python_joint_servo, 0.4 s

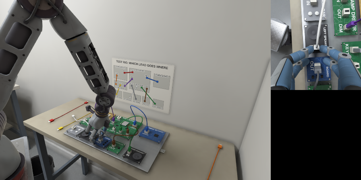R joints 7 26 131 33 36 -58, 668 38 45, -11 33 -94, 92 38 2, 11, tips 18 -11 145, 18 16 146, -18 27 147, -18 -26 147. Torso joints 369. Base. Camera 435 -581 531, 57 74 -35, 80 -60 3
arm.servo_j([0.114, 0.456, 2.295, 0.570, 0.631, -1.012])
arm.gripper.move(0.011)
arm.move_thumb(0.018, -0.011, 0.145)
arm.move_index(0.018, 0.016, 0.146)
arm.move_middle(-0.018, 0.027, 0.147)
arm.move_ring(-0.018, -0.026, 0.147)
torso.move(0.369)
base.move(0.000, 0.000, 0.000)

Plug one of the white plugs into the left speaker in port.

arm.servo_j([0.075, 0.386, 2.308, 0.534, 0.667, -0.936])
arm.gripper.move(0.010)
arm.move_index(0.018, 0.015, 0.145)
arm.move_middle(-0.018, 0.024, 0.147)
arm.move_ring(-0.018, -0.028, 0.147)
